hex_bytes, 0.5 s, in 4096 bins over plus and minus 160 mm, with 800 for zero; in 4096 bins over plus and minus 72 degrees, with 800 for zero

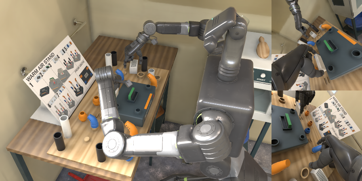R -13 859 1217, 1 100 0, -92 1 -39, 53, tips 15 0 124, 15 94 126, 6 43 74, -10 40 66, -21 39 59. L -97 857 976, -9 99 7, -30 4 -95, 44, tips 15 -6 124, 16 -86 126, 6 -44 63, -10 -41 57, -22 -41 52. Base. Camera 1009, 0 65 76, 100 0 0

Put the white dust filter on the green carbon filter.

4A86958837F9800A1C70C800800800800800800800800800800800800800800800B9B55075F848771801B3D8008008008008008008008008007F47F27F47FA7F07F0800800800
